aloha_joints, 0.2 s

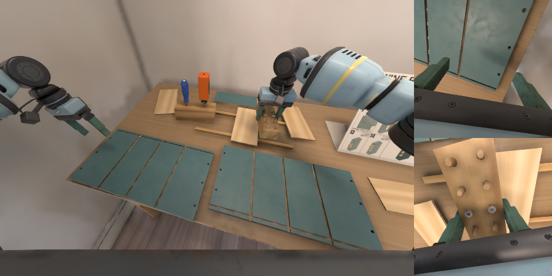R joints 121 32 -89 70 90 -91 45, 633 -241 103, -1 0 -100, 13 99 0, 60. L joints 121 62 -88 82 104 -90 5, 545 402 115, -6 -25 -97, 26 93 -26, 110. Torso joints 341. Base. Head 0 50. Camera 213 0 476, 64 0 -77, 0 -100 0
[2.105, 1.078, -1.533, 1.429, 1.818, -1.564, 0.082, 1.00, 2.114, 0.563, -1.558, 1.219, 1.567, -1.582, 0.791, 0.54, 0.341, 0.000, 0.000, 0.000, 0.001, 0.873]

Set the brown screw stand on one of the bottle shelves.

[2.108, 1.080, -1.531, 1.431, 1.820, -1.566, 0.082, 1.00, 2.118, 0.388, -1.562, 0.980, 1.563, -1.573, 0.814, 0.41, 0.339, 0.000, 0.000, 0.000, 0.001, 0.873]
